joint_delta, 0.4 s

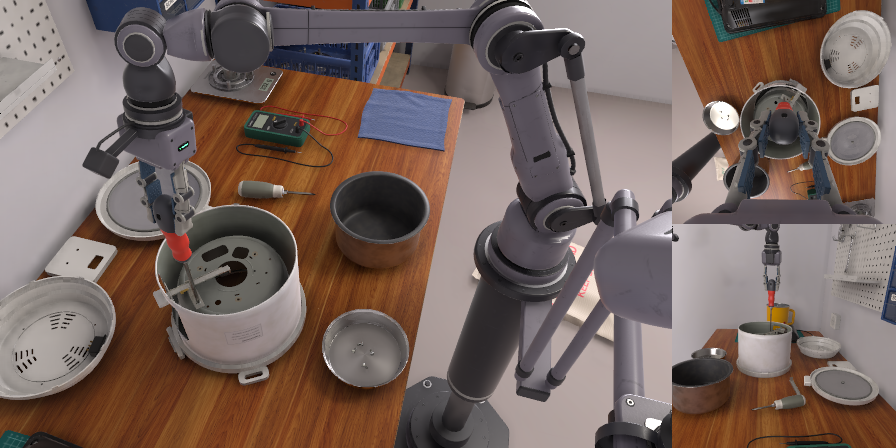R joints -22 27 87 8 84 124, 503 233 347, 4 16 -99, 97 -23 1, 34. Camera 162 634 868, 18 -64 -75, -96 -27 0

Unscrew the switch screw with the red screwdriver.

R465558471421563539466
